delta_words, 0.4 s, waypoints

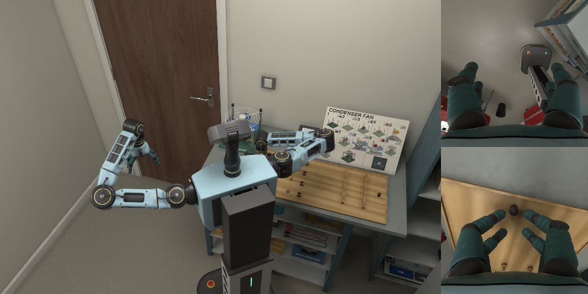R 169 1418 1318, 0 100 0, 12 0 99, 26, tips 18 -21 131, 19 21 131, -19 21 131, -19 -21 131. L -390 1143 1111, 0 100 0, 94 0 35, 112, tips 19 66 131, 19 -66 131, -19 -66 131, -19 66 131. Base. Camera 1457, -2 69 73, 100 4 0

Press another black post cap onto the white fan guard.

R down 14 cw 1i500500500m500500500 L right 1 near 1 tipaway 0r500500500
